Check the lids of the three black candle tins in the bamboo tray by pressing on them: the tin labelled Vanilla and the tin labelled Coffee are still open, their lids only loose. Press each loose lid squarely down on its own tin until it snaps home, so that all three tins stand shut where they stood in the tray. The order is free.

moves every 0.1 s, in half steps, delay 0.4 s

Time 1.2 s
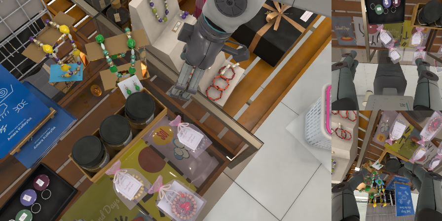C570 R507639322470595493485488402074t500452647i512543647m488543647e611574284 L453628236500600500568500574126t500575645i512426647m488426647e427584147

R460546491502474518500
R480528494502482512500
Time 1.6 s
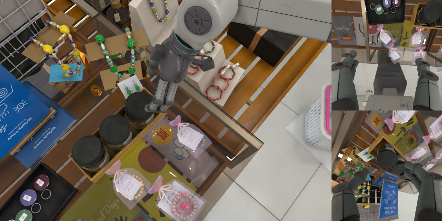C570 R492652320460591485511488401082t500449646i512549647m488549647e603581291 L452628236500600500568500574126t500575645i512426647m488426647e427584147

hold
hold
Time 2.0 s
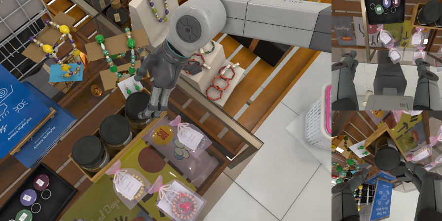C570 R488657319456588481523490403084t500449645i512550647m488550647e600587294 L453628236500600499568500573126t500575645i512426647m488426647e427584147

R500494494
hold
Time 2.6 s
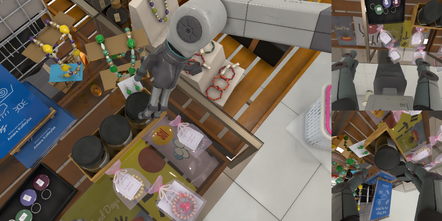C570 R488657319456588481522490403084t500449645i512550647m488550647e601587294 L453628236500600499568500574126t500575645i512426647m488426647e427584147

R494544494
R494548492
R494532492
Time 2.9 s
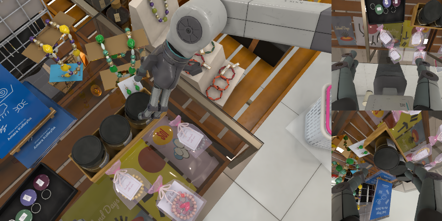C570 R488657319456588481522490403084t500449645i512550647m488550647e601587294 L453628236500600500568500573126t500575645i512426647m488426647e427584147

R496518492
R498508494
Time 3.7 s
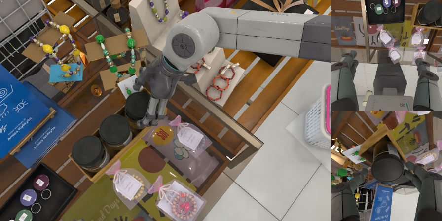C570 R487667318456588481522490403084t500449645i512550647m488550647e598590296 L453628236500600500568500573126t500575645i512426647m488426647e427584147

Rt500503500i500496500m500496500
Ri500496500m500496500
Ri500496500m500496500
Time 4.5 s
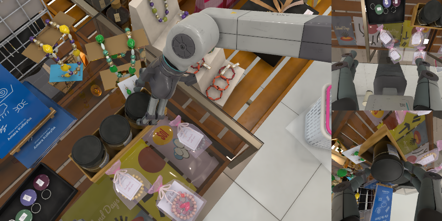C570 R487667317456588481522490403073t500455645i512545647m488545647e598590296 L453628236500600500568500574126t500575645i512426647m488426647e427584147

Ri500493499m500494499
Rm500494499
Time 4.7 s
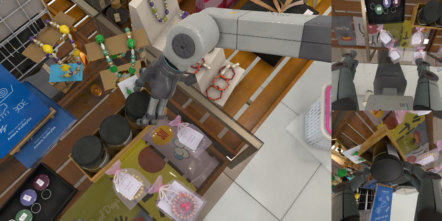C570 R487667318456588481522490403072t500455646i512544647m488545647e598590296 L453628236500600500568500574126t500575645i512426647m488426647e427584147

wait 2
R498494496504500494500i500495500e484494500
R496490494508500488500e474486497
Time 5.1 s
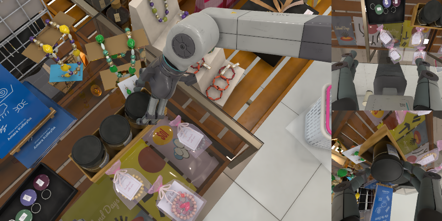C570 R487667318456588481522490403071t500455646i512544647m488544647e598590296 L453628236500600500568500574126t500575645i512426647m488426647e427584147

R494490494510500484500e464476493
R494492494510500484500
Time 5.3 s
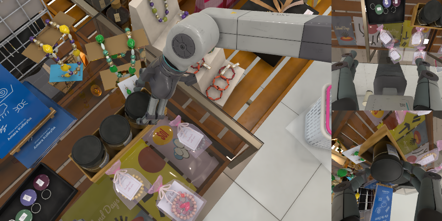C570 R487667318456588481522490403071t500455646i512543647m488544646e598590296 L453628236500600500568500573126t500575645i512426647m488426647e427584147

R496494494508500486500
R498496494506500490500
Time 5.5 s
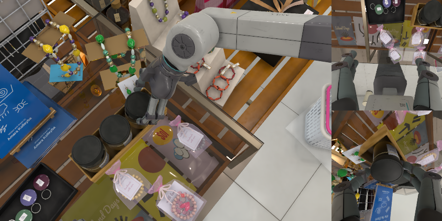C570 R487667318457588482522491403071t500455646i512543646m488544646e598589296 L453628236500600499568500574126t500575645i512426647m488426647e427584147

R498496496504500492500
R498496496504500494500
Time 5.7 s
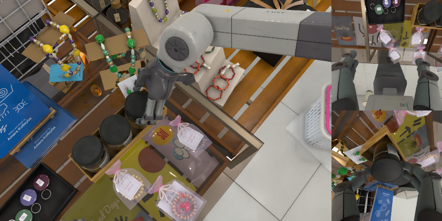C570 R486667317462591485522493403071t500455646i512543647m488544646e595587295 L453628236500600499568500574126t500575645i512426647m488426647e427584147

R498496496
R498498494
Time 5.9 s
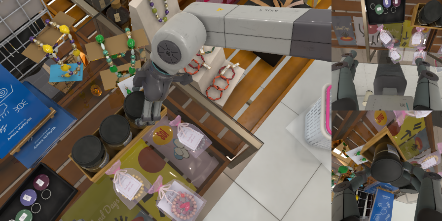C570 R486666317467593488522495402071t500455646i512543647m488544646e592584294 L452628236500600500568500574126t500575645i512426647m488426647e427584147

R498498494
R498498494
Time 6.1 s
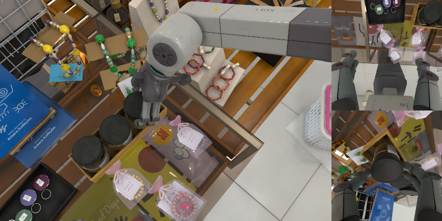C570 R485666317469595489521496402071t500455646i512543647m488544646e590583293 L453628236500600500568500574126t500575645i512426647m488426647e427584147

R498498496
R498500496502500498500
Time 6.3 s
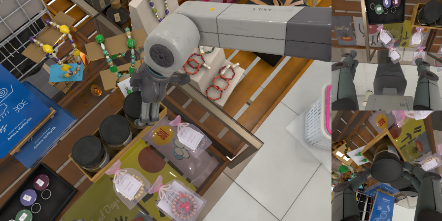C570 R485666317471595490521497402071t500455646i512543647m488544646e589582293 L453628236500600500568500573126t500575645i512426647m488426647e427584147

hold
R500500496504500496500
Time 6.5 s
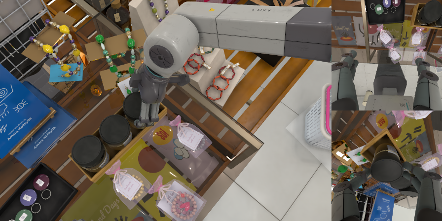C570 R485667317471595490521497402071t500455646i512543647m488544646e589582293 L453628236500600500568500573126t500575645i512426647m488426647e427584147

R500502496504500494500
R500502496504500492500t500505500i500496500m500496500e482502502
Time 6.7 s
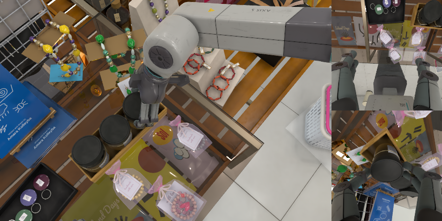C570 R485667316471595490521497402071t500455646i512543647m488544646e588582293 L453628236500600500568500573126t500575645i512426647m488426647e427584147

Rt500502500i500499500m500499500
Rt500499500i500501500m500501500
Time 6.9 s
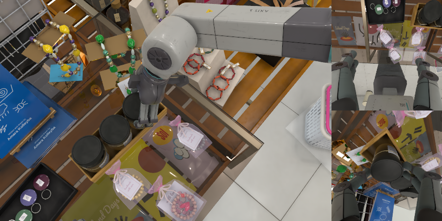C570 R485667316471595491521497402071t500455646i512543647m488544646e588581293 L453628236500600500568500573126t500575645i512426647m488426647e427584147

Rt500499500i500501500m500501500
Rt500498500i500502500m500502500
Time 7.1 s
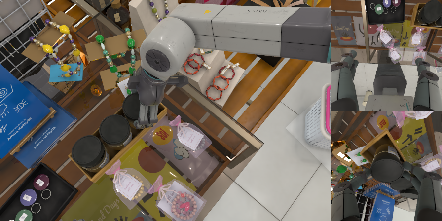C570 R485667316473596493521498402071t500455646i512543647m488544646e586581292 L453628236500600500568500574126t500575645i512426647m488426647e427584147

Rt500497500i500503500m500503500
Rt500495500i500505500m500505500
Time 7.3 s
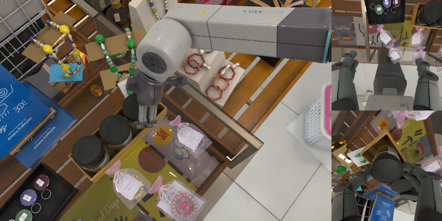C570 R485668316475597494521499402072t500455646i512543647m488544646e586581292 L452628236500600500568500574126t500575645i512426647m488426647e427584147

Rt500496500
Ri500503500
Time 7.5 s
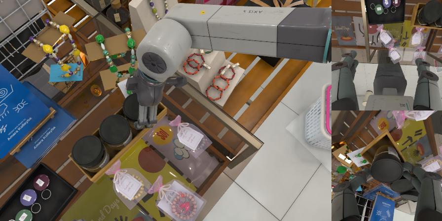C570 R485668316475597493521499402075t500453646i512545647m488545646e586581292 L453628236500600499568500573126t500575645i512426647m488426647e427584147

hold
R502494498
R502478498
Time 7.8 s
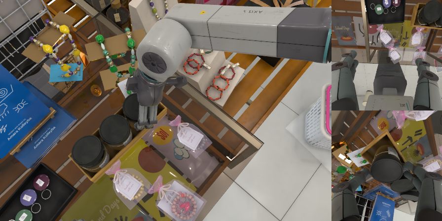C570 R485668316475597493521499402081t500450646i512548647m488548647e586581292 L453628236500600500568500574126t500575645i512426647m488426647e427584147

R496460494500500502500
R478450479490500512500
R459456463480502520500
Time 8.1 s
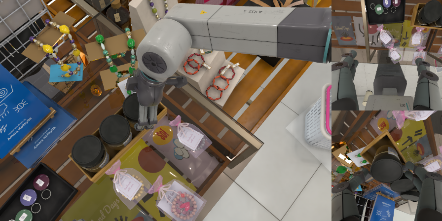C570 R485668316475597493521499402084t500449646i512549647m488550646e586581292 L453628236500600500568500574126t500575645i512426647m488426647e427584147

R445468451471504525500
R439478448471504527500
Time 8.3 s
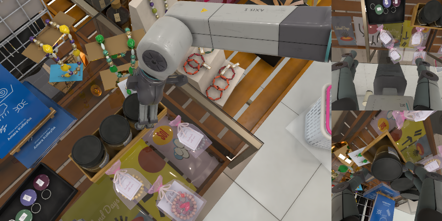C570 R485665317475597493521499402084t500449646i512549647m488550646e586581292 L453628236500600499568500574126t500575645i512426647m488426647e427584147

R435486444471504527500
R437490444471502527500
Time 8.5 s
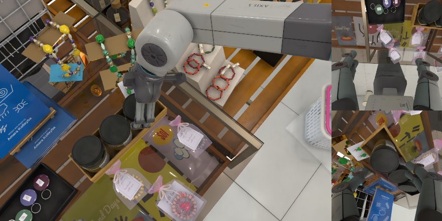C570 R482661314470595489521495402084t500449646i512550647m488550646e587580292 L453628236500600500568500574126t500575645i512426647m488426647e427584147

R435492442471502527500
R439494446473504527500e486554520
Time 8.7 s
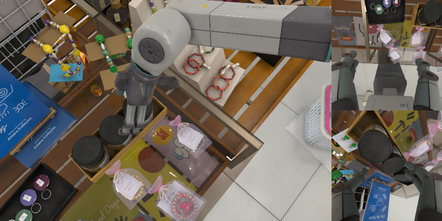C570 R476658309462590480520487403084t500449646i512550647m488550646e587582293 L453628236500600500568500574126t500575645i512426647m488426647e427584147

R449498455475504525500
R465502467479502522500
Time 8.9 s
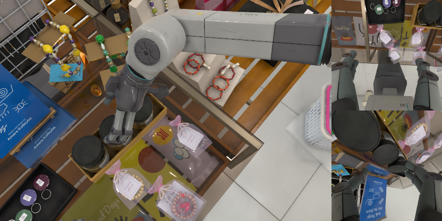C570 R469657303454584471521479404084t500449646i512550647m488550646e586586295 L453628236500600499568500574126t500575645i512426647m488426647e427584147

R480500482488502514500
hold
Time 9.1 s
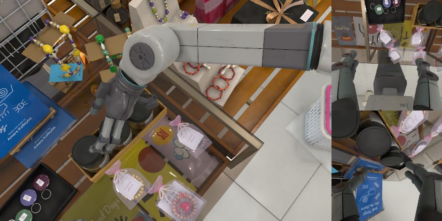C570 R461656297446575463522471407084t500449646i512550647m488550646e585590297 L453628236500600500568500573126t500575645i512426647m488426647e427584147

hold
hold
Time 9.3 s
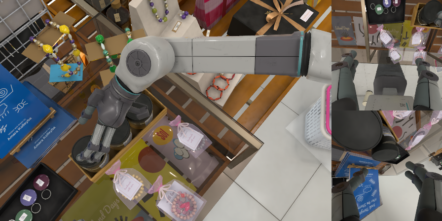C570 R456656293439567458524465409084t500449646i512550647m488550646e584596299 L452628236500600500568500573126t500575645i512426647m488426647e427584147

hold
hold
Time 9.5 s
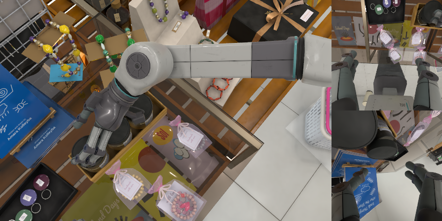C570 R455656292436563456525463410084t500449646i512550647m488550646e584599300 L452628236500600500568500573126t500575645i512426647m488426647e427584147

R502522496500500498500e486494498
R504546494e482502500
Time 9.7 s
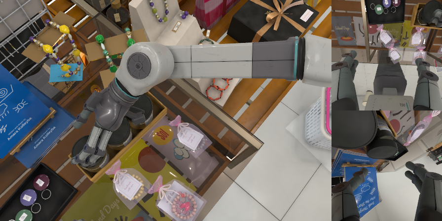C570 R455656292436563456525463410084t500449646i512550647m488550646e584599300 L453628236500600500568500573126t500575645i512426647m488426647e427584147

R506546492e490508502
R506534490e494516504
R504518492500500500500e494508502
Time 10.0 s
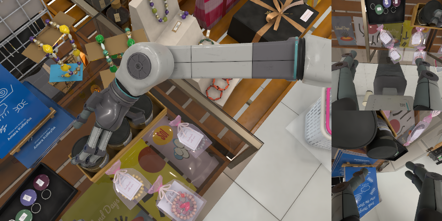C570 R455656292436563456525463410084t500449646i512550647m488550646e584600300 L452628236500600500568500574126t500575645i512426647m488426647e427584147

R504508494e496508502
R502502496
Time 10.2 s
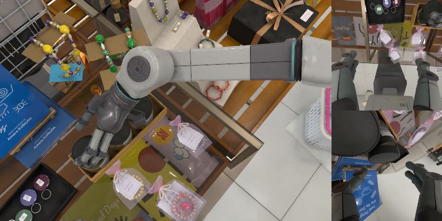C570 R455661291437564456524463411084t500449646i512550647m488550646e583599299 L452628236500600500568500574126t500575645i512426647m488426647e427584147

hold
hold
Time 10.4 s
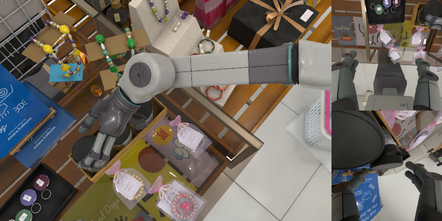C570 R456665291437564456524462411084t500449646i512550647m488550646e583600300 L452628236500600499568500574126t500575645i512426647m488426647e427584147

Rt500505500i500497500m500497500
Rt500507500i500495500m500495500
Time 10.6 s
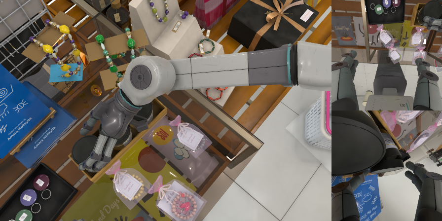C570 R456667290437564456524462411084t500449646i512550647m488550646e583601300 L453628236500600500568500573126t500575645i512426647m488426647e427584147

Rt500506500m500495500
Rt500502500i500495500m500495500
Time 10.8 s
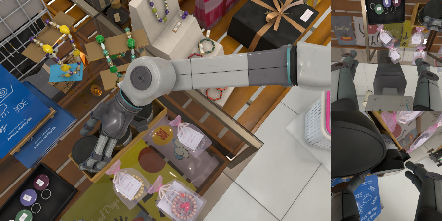C570 R456667290437564456524462411084t500449646i512550647m488550646e583601300 L452628236500600500568500574126t500575645i512426647m488426647e427585147

Ri500499500m500495500
Rt500498500i500499500m500499500
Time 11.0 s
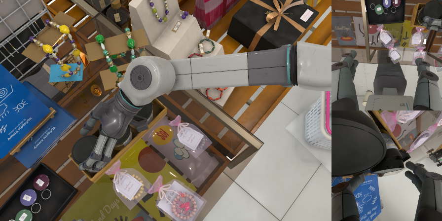C570 R456667290437564456524462411083t500449646i512549647m488550646e583601300 L452628236500600500568500574126t500575645i512426647m488426647e427584147

Rt500502500i500497500m500497500
Rt500504500i500495500m500497500
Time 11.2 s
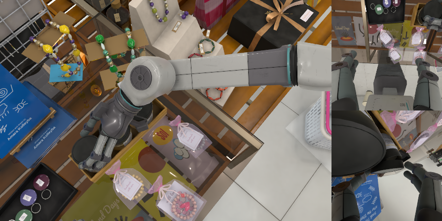C570 R456667290437564456524462411075t500454646i512546647m488546646e583601300 L453628236500600500568500573126t500575645i512426647m488426647e427585147

hold
Rt500506500i500492500m500495500
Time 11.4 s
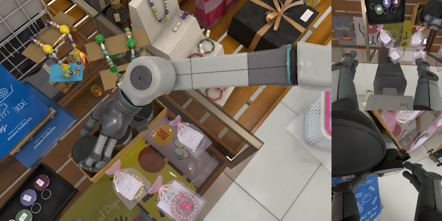C570 R456667290437564456524462411073t500454646i512545647m488544646e583601300 L453628236500600500568500573126t500575645i512426647m488426647e427585147

hold
Rt500506500i500492500m500496500
Rt500507499i500491499
Rm500498500
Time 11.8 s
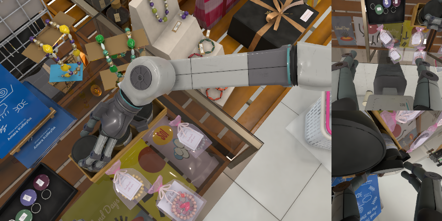C570 R456667290437564456524462411071t500455646i512545647m488540646e583601300 L453628236500600500568500574126t500575645i512426647m488426647e427585147

R502494494508500506500e502492498
R504494492514500512500
R506494492518500516500
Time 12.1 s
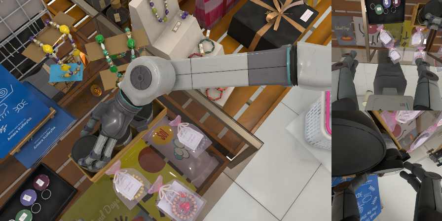C570 R456667290437564456524462411068t500455646i512544647m488537646e583601300 L453628236500600500568500573126t500575645i512426647m488426647e427585147

R508498492516500516500
R506496492514500514500e514504500
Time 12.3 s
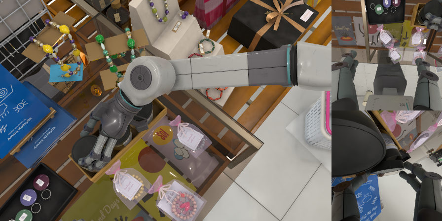C570 R456667290437564456525463411067t500456646i512544646m488536647e583601300 L453628236500600500568500573126t500575645i512426647m488426647e427585147

R504496494512500510500e508494498
R502496494510500506500
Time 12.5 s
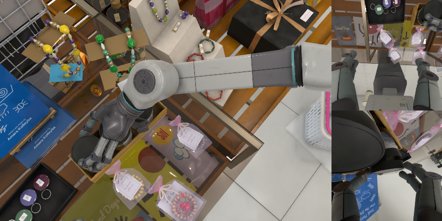C570 R456666290433563460526469409067t500456645i512545646m488536647e585600300 L452628236500600500568500573126t500575645i512426647m488426647e427584147

R502500494506500504500
hold
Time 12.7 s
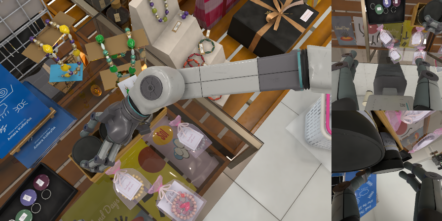C570 R457666289430561463528476407067t500456645i512545646m488536647e588601300 L453628236500600500568500573126t500575645i512426647m488426647e427584147

R504498496502500502500
R504498494
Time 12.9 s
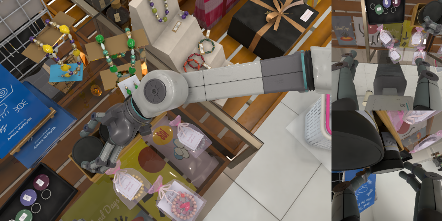C570 R457666289428560466529481406067t500456645i512545646m488536647e590600300 L453628236500600500568500574126t500575645i512426647m488426647e427584147

R504498494
R502498494
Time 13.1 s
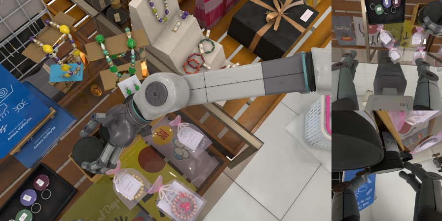C570 R457666289427559466529483406067t500456645i512544646m488536647e590600300 L452628236500600500568500574126t500575645i512426647m488426647e427585147

R502500496502500502500
R502502496
